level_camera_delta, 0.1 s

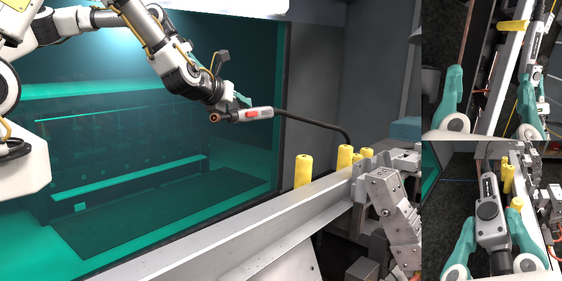R 66 123 804, 65 40 64, 75 -25 -61, 33. L -50 68 939, 53 84 -14, 61 -49 -62, 72. Camera 1397, 0 26 97, 100 0 0

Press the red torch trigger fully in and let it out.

R453501524497491489490 L509507478487496510500
